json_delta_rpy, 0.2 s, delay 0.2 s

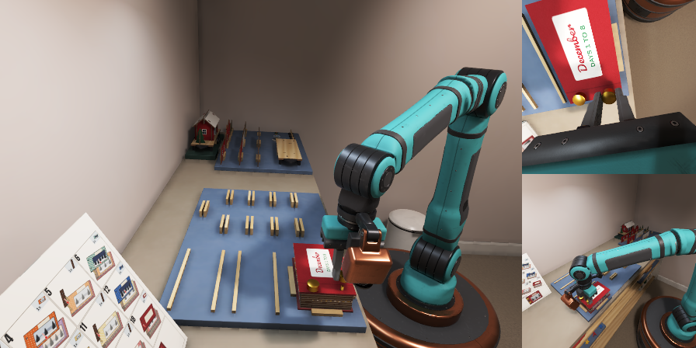R 454 -504 102, 0 0 -100, 8 100 0, 24. Base. Camera 969 -741 532, -92 10 -38, 9 99 5

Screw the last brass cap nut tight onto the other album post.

{"arm": {"position": {"x": 0.9, "y": -0.7, "z": -7.0}, "grip": 0.16}}
